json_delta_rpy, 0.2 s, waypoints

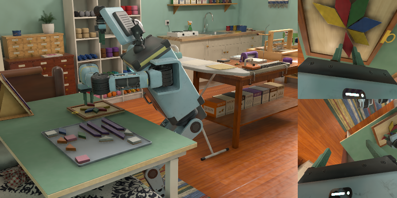R 293 -403 1196, 0 0 -100, 0 100 0, 110. L 445 -71 869, 0 0 -100, 94 33 0, 30. Base. Camera 646 1889 1455, -28 -92 -28, -96 29 -1

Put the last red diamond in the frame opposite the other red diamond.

{"right": {"position": {"x": -0.1, "y": 0.1, "z": -0.2}}, "left": {"position": {"x": 0.6, "y": 1.9, "z": -10.0}, "rotation": {"roll": 0.0, "pitch": 0.0, "yaw": 0.4}, "grip": 0.24}, "base": {"forward": 0.1, "left": -0.4, "turn_left": 0.0}}
